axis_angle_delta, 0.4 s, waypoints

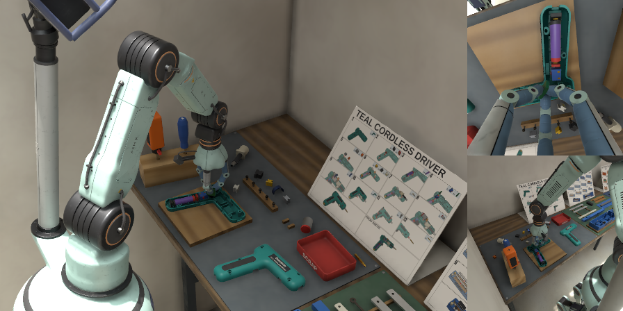R 347 167 71, 0 1 -100, 70 71 0, 6, tips 0 -12 147, 9 6 146, -9 6 147. Base. Camera -339 -1124 1263, 41 69 -59, 86 -51 0

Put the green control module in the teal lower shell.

position: 2.1 2.6 -0.2; rotation: 0.01 -0.01 1.00 33.9; gripper: 0.0; thumb: 0.0 0.6 -0.2; index: -0.2 -0.5 -0.2; middle: 0.2 -0.5 -0.2
base: 0.0 0.0 0.0
